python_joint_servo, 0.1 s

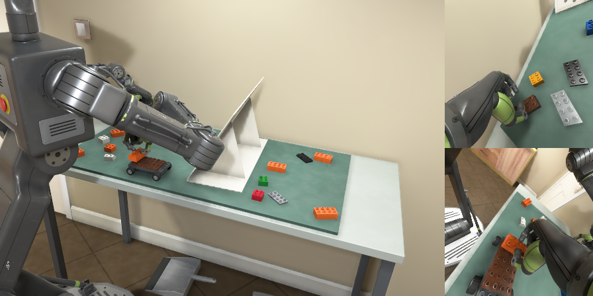R joints 53 29 -74 109 82 -68 -42, 322 14 76, 0 0 -100, -37 93 0, 7, tips 18 31 107, 18 63 108, 7 45 63, -10 43 56, -22 42 51. L joints 46 50 -50 74 65 -49 -1, 589 355 52, 0 0 -100, -96 27 0, 11, tips 18 -28 107, 18 -66 108, 7 -43 74, -9 -41 66, -22 -39 59. Torso joints 459. Base. Camera -326 -979 693, 65 61 -45, 69 -72 4
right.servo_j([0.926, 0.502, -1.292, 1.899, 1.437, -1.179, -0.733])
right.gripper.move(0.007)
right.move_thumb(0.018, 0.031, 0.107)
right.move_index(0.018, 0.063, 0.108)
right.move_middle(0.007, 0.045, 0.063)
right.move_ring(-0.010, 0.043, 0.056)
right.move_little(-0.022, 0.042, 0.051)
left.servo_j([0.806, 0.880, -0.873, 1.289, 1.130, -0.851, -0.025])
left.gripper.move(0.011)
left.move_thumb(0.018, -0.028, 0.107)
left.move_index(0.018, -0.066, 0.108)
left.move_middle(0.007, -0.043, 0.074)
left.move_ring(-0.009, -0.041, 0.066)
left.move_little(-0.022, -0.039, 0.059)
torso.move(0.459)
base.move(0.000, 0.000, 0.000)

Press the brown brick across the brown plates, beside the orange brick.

right.servo_j([0.928, 0.503, -1.292, 1.896, 1.444, -1.184, -0.744])
right.gripper.move(0.000)
right.move_thumb(0.018, 0.040, 0.103)
right.move_index(0.019, 0.055, 0.104)
right.move_ring(-0.010, 0.043, 0.057)
left.servo_j([0.795, 0.887, -0.872, 1.299, 1.122, -0.844, -0.009])
left.move_middle(0.007, -0.044, 0.074)
left.move_ring(-0.010, -0.040, 0.065)
left.move_little(-0.021, -0.039, 0.059)
